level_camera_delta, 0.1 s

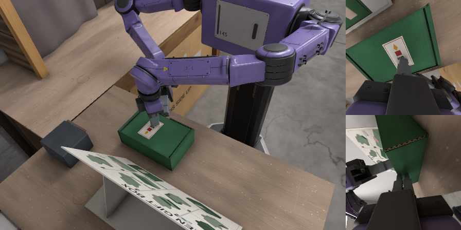R -72 677 617, 2 17 -98, 12 98 17, 7. L -105 656 556, -1 100 -2, -35 1 94, 0. Camera 737, -5 75 66, 100 6 0

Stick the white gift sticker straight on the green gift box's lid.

R498499504500500500501 L502498502501500499501
